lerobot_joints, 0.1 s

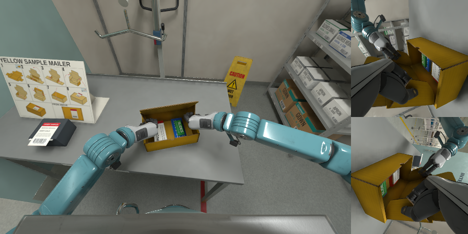R joints 46 47 -70 117 32 -27 -43, 472 -70 997, 82 16 -55, -19 98 0, 0, tips 15 35 124, 20 49 124, 4 48 123. L joints 3 24 -29 131 11 -53 -56, 436 112 998, 82 15 -55, -19 98 0, 0, tips 17 -36 123, 21 -51 124, 4 -47 123. Torso joints 402. Base. Head 0 52. Camera 114 0 1451, 62 0 -79, 0 -100 0
{"right_j1.pos": 45.7, "right_j2.pos": 47.1, "right_j3.pos": -70.2, "right_j4.pos": 116.7, "right_j5.pos": 31.8, "right_j6.pos": -26.6, "right_j7.pos": -42.6, "right_grip.pos": 0, "right_thumb_x.pos": 15.0, "right_thumb_y.pos": 35.2, "right_thumb_z.pos": 123.5, "right_index_x.pos": 20.2, "right_index_y.pos": 48.8, "right_index_z.pos": 124.3, "right_middle_x.pos": 4.3, "right_middle_y.pos": 48.4, "right_middle_z.pos": 122.5, "left_j1.pos": 2.5, "left_j2.pos": 24.3, "left_j3.pos": -28.6, "left_j4.pos": 131.0, "left_j5.pos": 11.4, "left_j6.pos": -53.0, "left_j7.pos": -56.4, "left_grip.pos": 0, "left_thumb_x.pos": 16.6, "left_thumb_y.pos": -36.4, "left_thumb_z.pos": 123.2, "left_index_x.pos": 20.6, "left_index_y.pos": -50.9, "left_index_z.pos": 124.3, "left_middle_x.pos": 4.2, "left_middle_y.pos": -47.4, "left_middle_z.pos": 123.0, "t1.pos": 402.0, "forward.pos": 0.0, "left.pos": 0.0, "turn_left.pos": 0.0, "pan.pos": -0.1, "tilt.pos": 52.1}

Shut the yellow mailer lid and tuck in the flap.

{"right_j1.pos": 33.7, "right_j2.pos": 45.1, "right_j3.pos": -63.1, "right_j4.pos": 118.8, "right_j5.pos": 16.8, "right_j6.pos": -29.6, "right_j7.pos": -37.1, "right_grip.pos": 0, "right_thumb_x.pos": 16.9, "right_thumb_y.pos": 49.2, "right_thumb_z.pos": 118.5, "right_index_x.pos": 19.7, "right_index_y.pos": 39.1, "right_index_z.pos": 119.7, "right_middle_x.pos": 4.4, "right_middle_y.pos": 48.4, "right_middle_z.pos": 122.3, "left_j1.pos": 1.8, "left_j2.pos": 30.2, "left_j3.pos": -29.6, "left_j4.pos": 127.0, "left_j5.pos": 16.8, "left_j6.pos": -42.6, "left_j7.pos": -59.9, "left_grip.pos": 0, "left_thumb_x.pos": 16.5, "left_thumb_y.pos": -50.1, "left_thumb_z.pos": 117.9, "left_index_x.pos": 20.1, "left_index_y.pos": -41.8, "left_index_z.pos": 120.4, "left_middle_x.pos": 4.4, "left_middle_y.pos": -45.8, "left_middle_z.pos": 122.2, "t1.pos": 401.9, "forward.pos": 0.1, "left.pos": 0.0, "turn_left.pos": 0.0, "pan.pos": 0.0, "tilt.pos": 52.0}
